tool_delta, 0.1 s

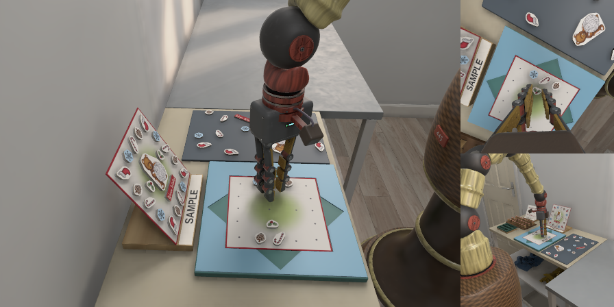R 83 450 469, 0 100 -1, 88 0 47, 20. Camera 495, 0 63 78, 100 0 0

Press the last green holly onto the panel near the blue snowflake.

R500499508500500500495
